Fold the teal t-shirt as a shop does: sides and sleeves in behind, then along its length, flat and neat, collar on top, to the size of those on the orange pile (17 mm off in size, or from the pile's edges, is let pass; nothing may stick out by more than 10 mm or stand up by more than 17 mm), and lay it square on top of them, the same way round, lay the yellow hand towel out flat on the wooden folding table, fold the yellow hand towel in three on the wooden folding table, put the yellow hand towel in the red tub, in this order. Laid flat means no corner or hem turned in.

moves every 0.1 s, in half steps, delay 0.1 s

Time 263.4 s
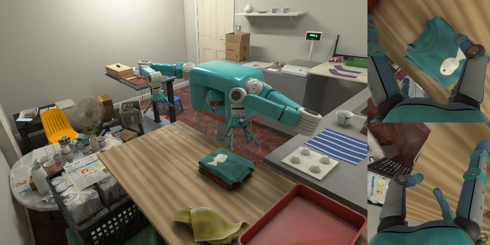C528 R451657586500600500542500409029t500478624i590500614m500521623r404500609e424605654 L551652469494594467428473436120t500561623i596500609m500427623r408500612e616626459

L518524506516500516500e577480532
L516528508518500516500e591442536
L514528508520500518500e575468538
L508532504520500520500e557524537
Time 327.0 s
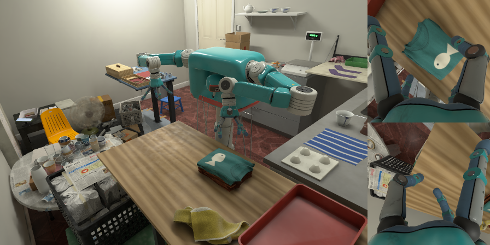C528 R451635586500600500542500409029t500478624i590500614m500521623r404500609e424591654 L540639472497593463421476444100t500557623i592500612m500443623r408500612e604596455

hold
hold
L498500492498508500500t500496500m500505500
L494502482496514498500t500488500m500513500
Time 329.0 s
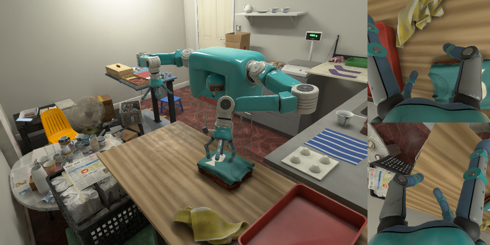C528 R451635586500600500542500409029t500478624i590500614m500521623r404500609e424591654 L524648438480587456405493529070t500542623i596500609m500459623r407500611e608595456

L485504468494526494500
L487504470496522494500
L489504474496518496500
L492502480496516496500
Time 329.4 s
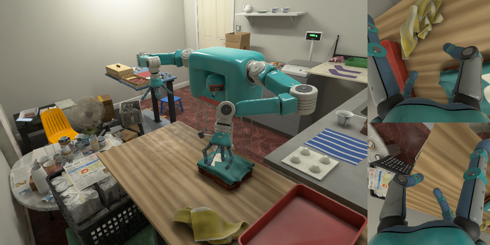C528 R451635586500600500542500409029t500478624i590500614m500521623r404500609e424591654 L521649431475587457412499547070t500542623i596500608m500458623r407500611e606596456

L496500490498510498500
hold
hold
hold
L494500500500506496500t500492500m500508500r497500497
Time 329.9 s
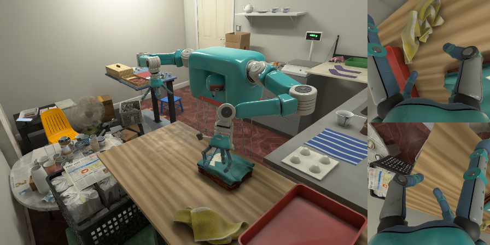C528 R451635586500600500542500409029t500478624i590500614m500521623r404500609e424591654 L520650429474587457414500551070t500542623i596500608m500458623r407500611e606596456

L486504500498512492500t500488500m500512500
L478508502498514488500t500488500m500512500
L476510503498516486500t500488500m500512500
L476514501496520486500t500497499m500504499
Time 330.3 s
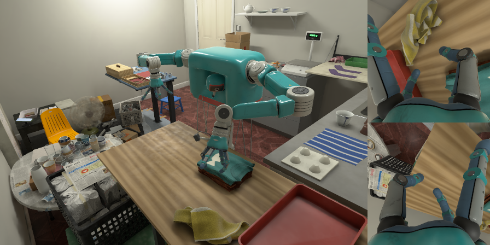C528 R451635586500600500542500409029t500478624i590500614m500521623r404500609e424591654 L516651430477588458419506558048t500530623i596500608m500469623r407500612e601598455

L474514499496522486500t500488496i497500503m500518494r498500498
L472516499496522482500t500496500i501500500m500505500r496500497
L468518499496524482500t500490497i498500502m500513495r497500498
L468522497496526480500t500502502i501500499m500497503r496500496
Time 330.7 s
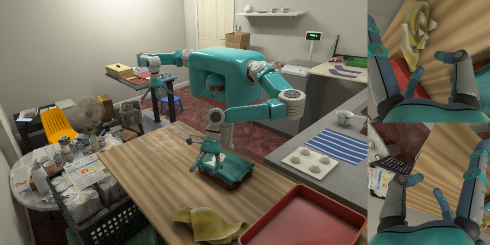C528 R451635586500600500542500409029t500478624i590500614m500521623r404500609e424591654 L510656429481589459431517570028t500521621i596500609m500480621r407500612e592601454

L468522495496526480500t500496499i499500500m500507498r498500498
L470524495496528480500t500490495i498500502m500516492r502500501
L470526495496528480500t500503502i502500498m500496502r498500499
L470526493496528480500t500506503
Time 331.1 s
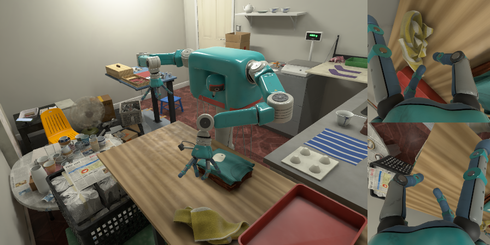C528 R451635586500600500542500409029t500478624i590500614m500521623r404500609e424591654 L504661428485590460447527581017t500517620i593500611m500486619r405500610e584602455

L472528491494528480500i503500497
L474528489492526480500i503500497
L476528489490522482500i503500497
L476528489490520484500i502500498
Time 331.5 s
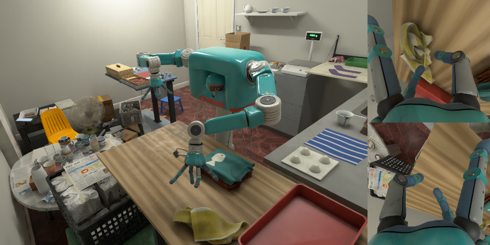C528 R451635586500600500542500409029t500478624i590500614m500521623r404500609e424591654 L498667426491590458470538588030t500522623i593500611m500479623r404500608e574605457

L478528488490518484500
L480530490490516486500
L482528488490516488500i502500498
L484526488490516488500
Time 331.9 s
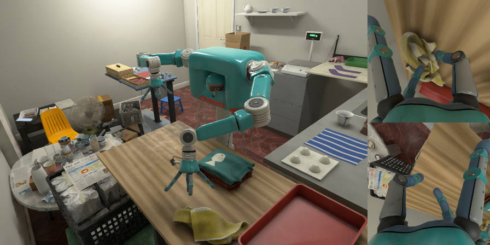C528 R451635586500600500542500409029t500478624i590500614m500521623r404500609e424591654 L493674423495588452487547587032t500523623i593500612m500478623r404500608e565608460

L486522490490514488500i502500498
L488520492492512490500i502500498
L490514492494510494500i502500498
L496508496
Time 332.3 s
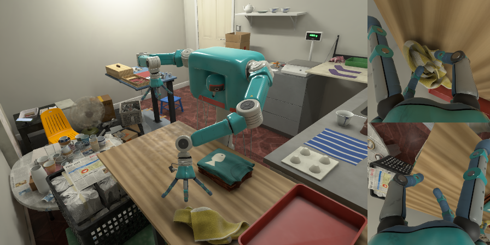C528 R451635586500600500542500409029t500478624i590500614m500521623r404500609e424591654 L489680420497584446502554584032t500523623i591500613m500478623r404500608e558611463

hold
L502498502500500498500
hold
L500496502500500500500
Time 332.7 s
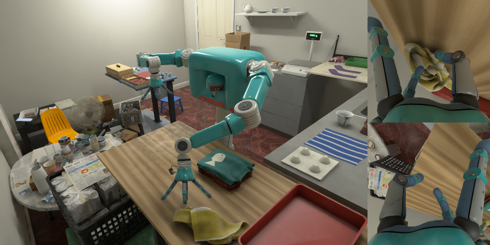C528 R451635586500600500542500409029t500478624i590500614m500521623r404500609e424591654 L489681420498584446504554584032t500523623i590500614m500478623r404500608e557612464

L502498500
L500502498
L498508494
L498514492
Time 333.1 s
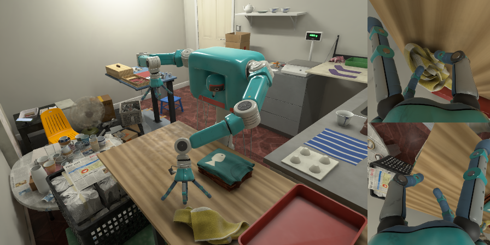C528 R451635586500600500542500409029t500478624i590500614m500521623r404500609e424591654 L489682420498584446504554584032t500523623i590500614m500478623r404500608e557612464

L498516490
L498516490
L498514490500500502500
L500512490
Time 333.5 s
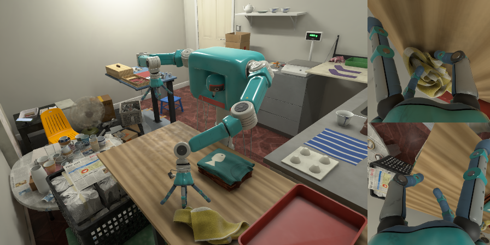C528 R451635586500600500542500409029t500478624i590500614m500521623r404500609e424591654 L488686417498584446504554584032t500523623i590500614m500478623r404500608e554614466

L500508492
hold
L500498498
hold
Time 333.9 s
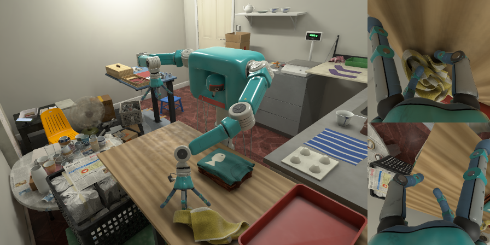C528 R451635586500600500542500409029t500478624i590500614m500521623r404500609e424591654 L488688416497584446503554584032t500523623i590500614m500478623r404500608e553616467

hold
hold
L504498500
L504500496
L506500492
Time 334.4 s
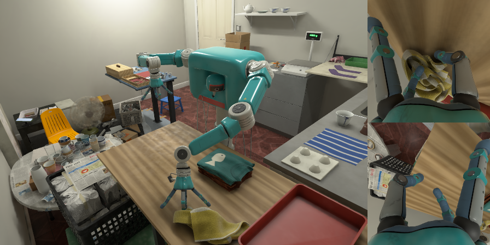C528 R451635586500600500542500409029t500478624i590500614m500521623r404500609e424591654 L488688415497584446503554584032t500523623i590500614m500478623r404500608e553616467

L506500492
L508498490
L508498490
L508496490
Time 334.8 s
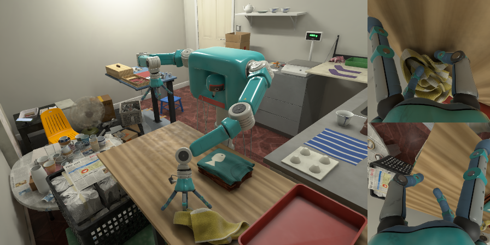C528 R451635586500600500542500409029t500478624i590500614m500521623r404500609e424591654 L489689413497584446503554584032t500523623i590500614m500478623r404500608e553616467

L506496490
L506496490
L506498492
hold
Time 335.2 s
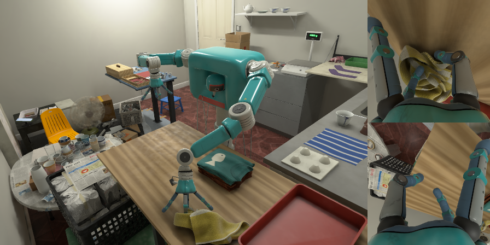C528 R451635586500600500542500409029t500478624i590500614m500521623r404500609e424591654 L490689411497584446503554584032t500523623i590500614m500478623r404500608e553616467

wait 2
Lm500499500
hold
L502496500t500495500i506500495m500504500
L508496496498500498500m500505500
L514496494t500494500
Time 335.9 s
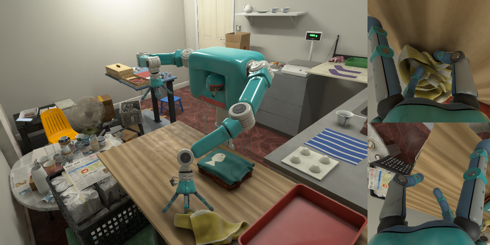C528 R451635586500600500542500409029t500478624i590500614m500521623r404500609e424591654 L490689410497584446504554584028t500521623i592500613m500479623r404500608e553616467

L518496492t500494500m500505500
L520496492t500495500m500505500
L516496496t500494500m500505500
L512496502t500494500m500505500
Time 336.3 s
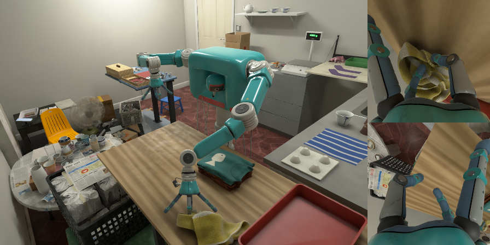C528 R451635586500600500542500409029t500478624i590500614m500521623r404500609e424591654 L494688408498584445504555583015t500513624i596500609m500485623r404500608e556615465

L508492506t500494500m500506500
L506490508t500494500m500506500
L504490508t500494499m500507499
L502492508t500493499m500507499
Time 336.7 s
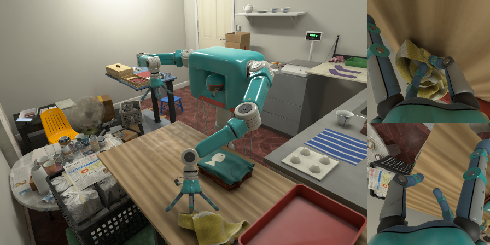C528 R451635586500600500542500409029t500478624i590500614m500521623r404500609e424591654 L495687409498584445504555583007t500508624i596500609m500488625r404500608e558615464

L500494506t500493499m500508499
L500494504t500492499m500508499
Lt500486492i499500501m500521488r502500502
L502496502t500475482i497500503m500536472r505500504
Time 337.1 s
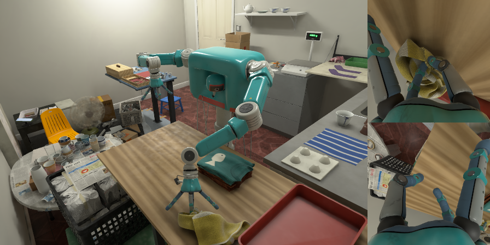C528 R451635586500600500542500409029t500478624i590500614m500521623r404500609e424591654 L495687410498583445504555583003t500506626i596500609m500489627r404500608e559614464

Lt500467472i494500505m500545457
Li493500505m500544458r505500504
Li494500504r505500504
Lt500468474i495500504r505500504
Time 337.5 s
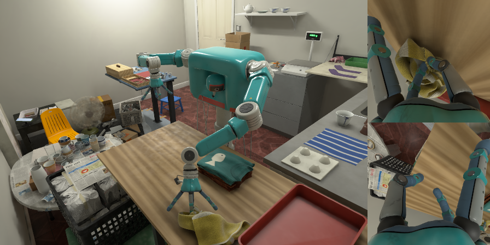C528 R451635586500600500542500409029t500478624i590500614m500521623r404500609e424591654 L495687410498583445504555583000t500505625i589500615m500491626r409500613e559614464

Li494500504r506500504
Lm500543459r506500504
L500496502r506500504
L498486508i496500502r506500503
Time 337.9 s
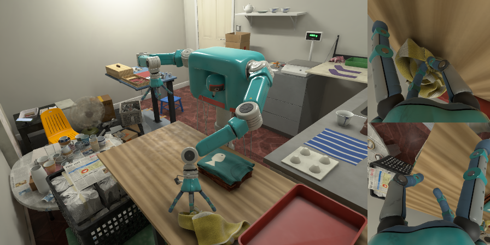C528 R451635586500600500542500409029t500478624i590500614m500521623r404500609e424591654 L495687410498584445504555583000t500505625i583500618m500491626r416500618e559614464

L492476514i496500502
L490468516i496500502
L490466518502500500500i496500502r504500502
L488464520i496500502r504500502
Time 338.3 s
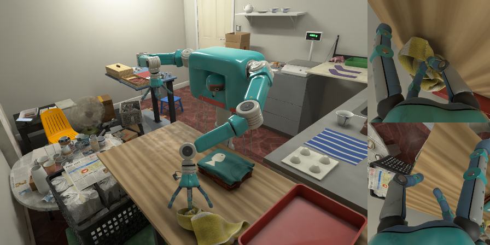C528 R451635586500600500542500409029t500478624i590500614m500521623r404500609e424591654 L493682413498584445504555583000t500505625i580500620m500491626r421500620e560612463

L486462522502500502500
L486460522502496504500i497500501
L486458522504494506500
L486458522506492508500
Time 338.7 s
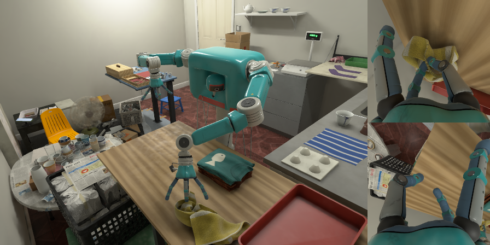C528 R451635586500600500542500409029t500478624i590500614m500521623r404500609e424591654 L490673418497585447501553585000t500504625i575500622m500491626r424500622e560607461

L486460522506490510500
L487460524506488512500
L487458524506488512500
L486458522506488512500
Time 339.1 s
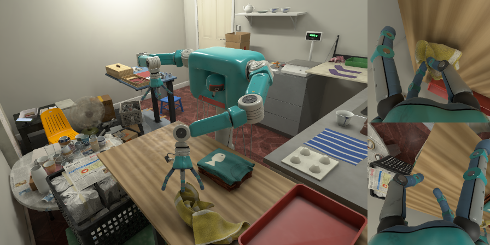C528 R451635586500600500542500409029t500478624i590500614m500521623r404500609e424591654 L487666422494587450491549587000t500504625i575500622m500491626r424500622e560604461

L486458522506488512500
L487456524506488514500
L487456526508488514500
L487456526508488514500
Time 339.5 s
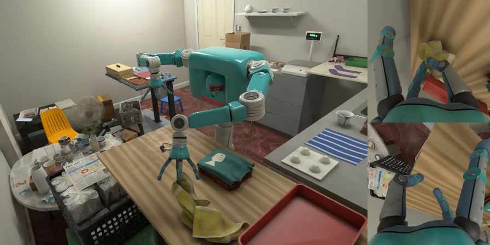C528 R451635586500600500542500409029t500478624i590500614m500521623r404500609e424591654 L484658427490588454479543588000t500504625i575500622m500491626r424500622e560601460

L487456526506488514500
L487456526506486514500
L485456528506486516500
L485458528502486516500
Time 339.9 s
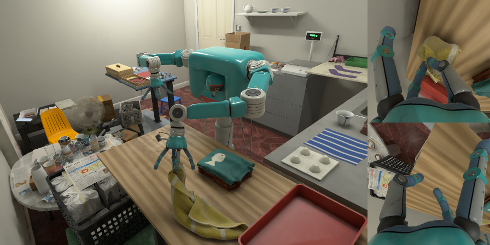C528 R451635586500600500542500409029t500478624i590500614m500521623r404500609e424591654 L480648434485589458464535587000t500504625i575500622m500491626r424500622e561597459

L487458528500484516500
L487456530500484518500
L487456530502484518500
L487460530502484518500
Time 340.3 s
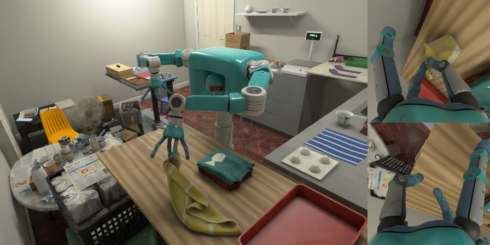C528 R451635586500600500542500409029t500478624i590500614m500521623r404500609e424591654 L477640439479588457452529583000t500504625i575500622m500491625r424500622e561595459

L487460530500486518500
L487460530500486516500
L487460528500486516500
L487462528500486516500
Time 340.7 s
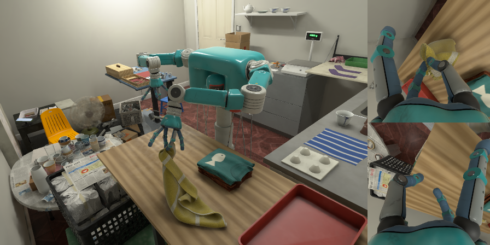C528 R451635586500600500542500409029t500478624i590500614m500521623r404500609e424591654 L473631446472585454439521576000t500504624i575500622m500492625r424500622e559593460

L489466528500486516500
L489466528502486516500
L491466526502488514500e490500504
L491468524500488514500e490502504
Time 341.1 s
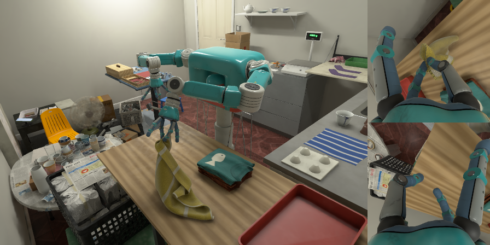C528 R451635586500600500542500409029t500478624i590500614m500521623r404500609e424591654 L470624451468582453429512570000t500503624i575500622m500492625r424500622e557592460

L491470524500488512500
L490472522500488512500
L492474522500490512500
L494476520500492510500
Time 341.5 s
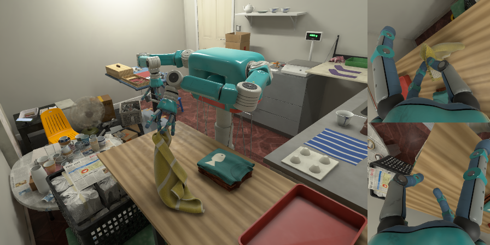C528 R451635586500600500542500409029t500478624i590500614m500521623r404500609e424591653 L468619456465579450423505563000t500503624i575500622m500492625r424500622e555591461

L494476518500492510500
L494480516500492510500
L494482516500494508500
L498488510500496504500
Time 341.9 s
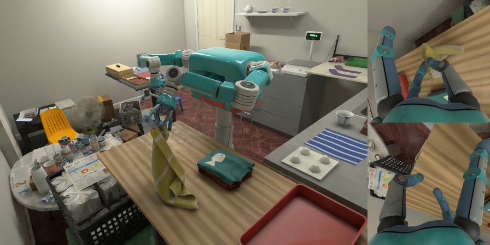C528 R451635586500600500542500409029t500478624i590500614m500521623r404500609e424591653 L466615459462577448419500559000t500503624i575500622m500492625r424500622e553590462

hold
hold
hold
hold
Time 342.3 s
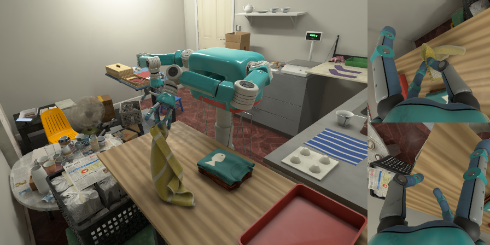C528 R451635586500600500542500409029t500478624i590500614m500521623r404500609e424591653 L466614460462577448419499558000t500503624i575500622m500492625r424500622e553590463

hold
hold
hold
L500496502
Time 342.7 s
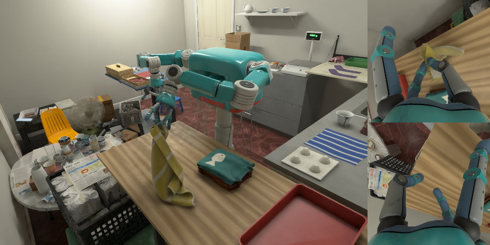C528 R451635586500600500542500409029t500478624i590500614m500521623r404500609e424591653 L466614460462577448419500558000t500503624i575500622m500492625r424500622e553590463

L496488506502498502500
L492480510504496504500
L488472514506494506500
L486470516506494506500
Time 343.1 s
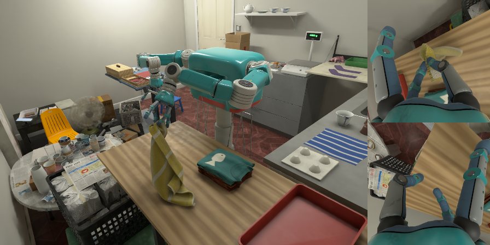C528 R451635586500600500542500409029t500478624i590500614m500521623r404500609e424591653 L464611461462577449417496556000t500503624i575500622m500492625r424500622e550589464

L486466518506494508500
L484462520508492510500
L484460522508492510500
L485460524508492508500
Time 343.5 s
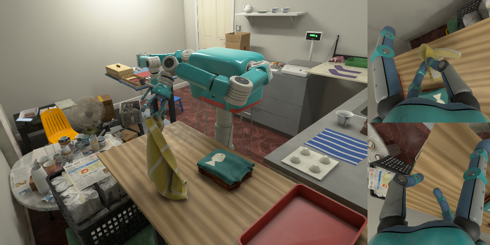C528 R451635586500600500542500409029t500478624i590500614m500521623r404500609e424591653 L461604465460578451415488551000t500503624i575500622m500492625r424500622e546586466

L485456524510492510500
L485456526510490510500
L489456526510490510500
L489454528510490512500
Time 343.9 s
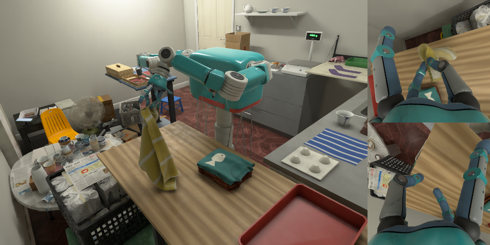C528 R451635586500600500542500409029t500478624i590500614m500521623r404500609e424591653 L457597470458578454413480545000t500503624i575500622m500492625r424500622e543582469

L489452526510490512500
L489450528512490512500
L493450528512488512500
L495450528510488512500
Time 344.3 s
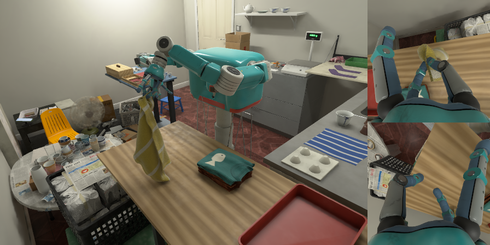C528 R451635586500600500542500409029t500478624i590500614m500521623r404500609e424591653 L454587476455579458412469535000t500503624i575500622m500492625r424500622e539578473

L495452528510488514500
L497452528510488516500
L501452530510488516500e496470510
L503452530508488514500e498466510
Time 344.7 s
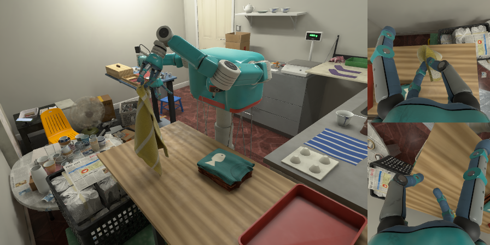C528 R451635586500600500542500409029t500478624i590500614m500521623r404500609e424591654 L453576482450577460413456523000t500503624i575500622m500492625r424500622e536571477

L503454530508488514500e500466510
L503456532508488514500e502464512
L505456532508488514500
L507458532508490514500
